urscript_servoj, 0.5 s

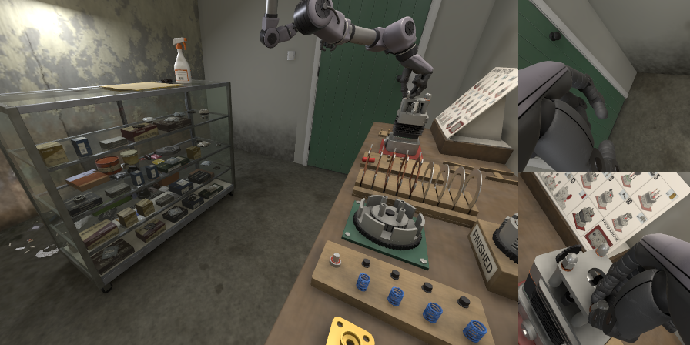R joints -22 12 107 -7 -52 32, 354 -361 1034, -1 1 -100, 93 -37 -1, 5, tips 15 36 124, 21 57 126, 5 56 125, -12 42 56, -27 39 52. L joints -5 14 126 10 -83 8, 430 316 1196, 0 0 -100, -100 0 0, 13, tips 15 -27 109, 23 -66 110, 5 -43 74, -11 -40 66, -27 -37 59. Torso joints 772. Base. Camera -475 -995 1143, 30 84 -46, 94 -33 1
servoj([-0.3811, 0.2012, 1.8608, -0.1261, -0.9056, 0.5591]) # right
rq_move(241) # right
set_thumb([0.015, 0.036, 0.124]) # right
set_index([0.021, 0.057, 0.126]) # right
set_middle([0.005, 0.056, 0.125]) # right
set_ring([-0.012, 0.042, 0.056]) # right
set_little([-0.027, 0.039, 0.052]) # right
servoj([-0.0945, 0.2446, 2.2008, 0.1803, -1.4499, 0.1479]) # left
rq_move(221) # left
set_thumb([0.015, -0.027, 0.109]) # left
set_index([0.023, -0.066, 0.110]) # left
set_middle([0.005, -0.043, 0.074]) # left
set_ring([-0.011, -0.040, 0.066]) # left
set_little([-0.027, -0.037, 0.059]) # left
set_torso([0.772])
set_base([0.000, 0.000, 0.0000])

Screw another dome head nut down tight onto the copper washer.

servoj([-0.1341, -0.0384, 1.6138, -0.6868, -1.4485, 1.5626]) # right
rq_move(255) # right
set_thumb([0.018, 0.056, 0.116]) # right
set_index([0.020, 0.044, 0.121]) # right
set_middle([0.005, 0.047, 0.121]) # right
rq_move(220) # left
set_thumb([0.015, -0.027, 0.108]) # left
set_ring([-0.012, -0.040, 0.065]) # left
set_little([-0.027, -0.038, 0.059]) # left
set_base([0.000, 0.000, -0.0005])
